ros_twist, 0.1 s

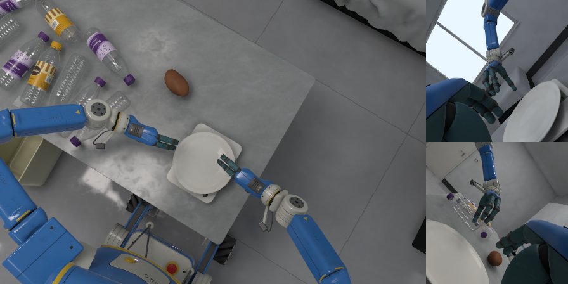R 493 -86 103, 19 51 -84, 11 84 53, 96, tips 15 -10 124, 21 103 125, 4 103 125. L 469 139 109, 22 -49 -84, -7 86 -51, 50, tips 15 -15 125, 21 -80 126, 4 -79 125. Camera 357 -86 1356, 15 8 -99, 48 -88 0

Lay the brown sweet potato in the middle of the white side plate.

right_twist: {linear: {x: 0.063, y: 0.104, z: 0.007}, angular: {x: 0.17, y: 0.37, z: -0.61}}
right_gripper: {position: 0.096}
right_thumb: {thumb_x: 0.000, thumb_y: 0.000, thumb_z: 0.000}
right_index: {index_x: 0.000, index_y: 0.000, index_z: 0.000}
right_middle: {middle_x: 0.000, middle_y: 0.000, middle_z: 0.000}
left_twist: {linear: {x: -0.127, y: 0.165, z: 0.034}, angular: {x: 0.01, y: -0.01, z: 0.39}}
left_gripper: {position: 0.050}
left_thumb: {thumb_x: 0.000, thumb_y: 0.000, thumb_z: 0.000}
left_index: {index_x: 0.000, index_y: 0.000, index_z: 0.000}
left_middle: {middle_x: 0.000, middle_y: 0.000, middle_z: 0.000}
